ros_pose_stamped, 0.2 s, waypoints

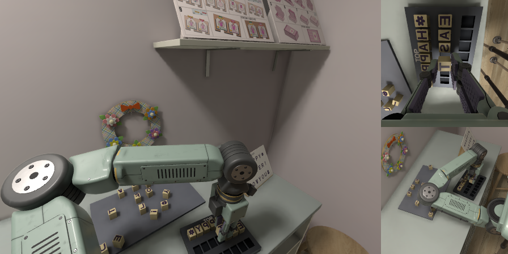R 444 -282 77, 7 -1 -100, -99 12 -7, 23. Base. Camera 235 -48 532, 78 -48 -41, -52 -85 0
pose: {position: {x: 0.4435, y: -0.2821, z: 0.0772}, orientation: {x: -0.663, y: 0.748, z: -0.028, w: 0.025}}
gripper: {position: 0.0234}
base: {forward: 0.0000, left: 0.0000, turn_left: 0.000}

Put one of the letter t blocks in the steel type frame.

pose: {position: {x: 0.4435, y: -0.2821, z: 0.0712}, orientation: {x: -0.659, y: 0.751, z: -0.028, w: 0.025}}
gripper: {position: 0.0000}
